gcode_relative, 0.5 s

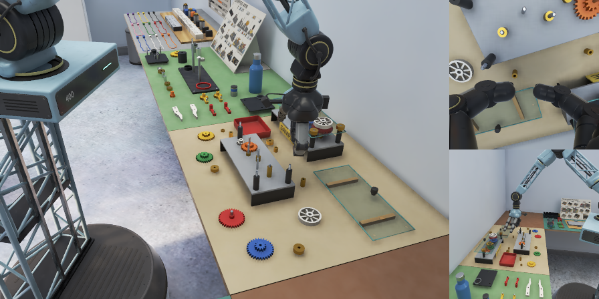R 717 85 125, -1 5 -100, -14 99 6, 23, tips 0 -24 157, 30 124 157, 0 22 160, -30 125 157. Base. Camera 669 -787 666, -14 83 -54, 99 17 0

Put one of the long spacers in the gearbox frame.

G91 G1 X22.9 Y-6.2 Z-74.1 A-0.1 B0.0 C8.8 S23.4
